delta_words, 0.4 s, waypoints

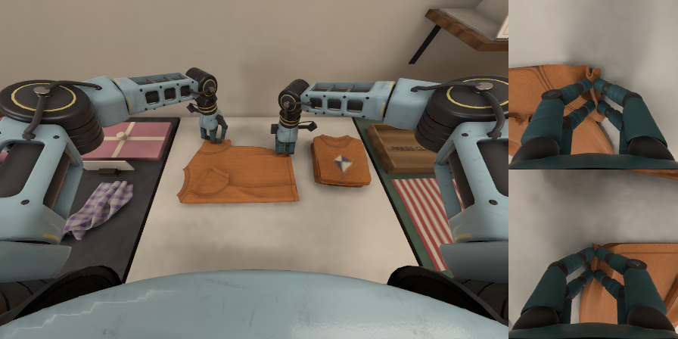R 107 495 403, 0 100 0, 4 0 -100, 0, tips 18 -5 132, 19 10 131, -19 8 131, -19 -6 132. L -147 491 457, 0 100 0, 47 0 88, 0, tips 19 7 131, 19 -7 130, -19 -3 131, -19 13 131. Base. Head 0 57. Camera 513, 0 84 54, 100 0 0

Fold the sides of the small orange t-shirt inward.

R up 10 near 4t500535474i500456462m500457461r500545458 L up 19 near 11 ccw 3t500470478i500542463m500541460r500456464
